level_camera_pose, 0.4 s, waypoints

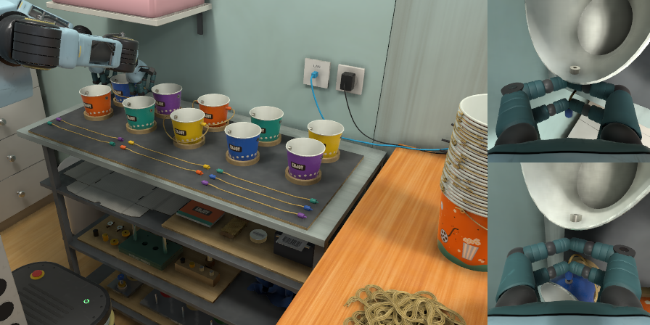R -343 631 1640, 30 85 44, -37 53 -76, 0, tips 19 -4 111, 19 7 111, -19 7 110, -19 -7 110. L -499 623 1728, 26 83 50, -38 56 -74, 0, tips 19 4 110, 19 -7 111, -19 -6 110, -19 7 110. Base. Camera 707, 0 50 87, 100 -1 0
R414658660530585544463553424000t500500500i500500500m500500500r500500500 L375656682526583550462556426000t500500500i500500500m500500500r500500500 B500500500

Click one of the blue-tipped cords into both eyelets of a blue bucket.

R413658661t500505496i500492494m500495497r500505497 Lt500496497i500507495m500504497r500496497
